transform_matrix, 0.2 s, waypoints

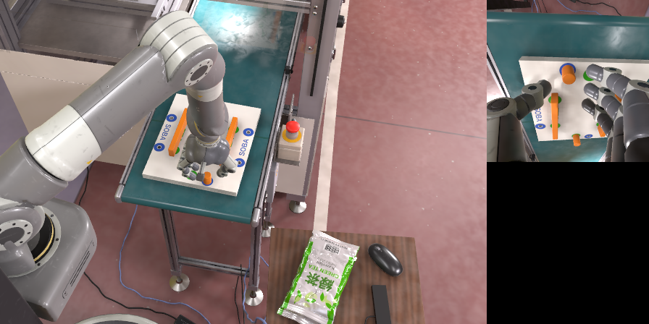R 560 -153 86, 16 11 -98, -11 99 9, 49, tips 0 -37 176, 30 35 178, 0 35 178, -30 35 178. Base. Camera -275 -526 1326, 57 19 -80, 32 -95 1
matrix: -0.981 -0.107 0.165 0.560 -0.090 0.990 0.106 -0.153 -0.174 0.089 -0.981 0.086; gripper: 0.049; thumb: 0.000 -0.037 0.176; index: 0.030 0.035 0.178; middle: 0.000 0.035 0.178; ring: -0.030 0.035 0.178
base: 0.000 0.000 0.000

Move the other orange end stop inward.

matrix: -0.981 -0.107 0.164 0.561 -0.090 0.990 0.106 -0.153 -0.173 0.089 -0.981 0.068; gripper: 0.035; thumb: 0.000 -0.027 0.176; index: 0.030 0.025 0.178; middle: 0.000 0.025 0.178; ring: -0.030 0.025 0.178
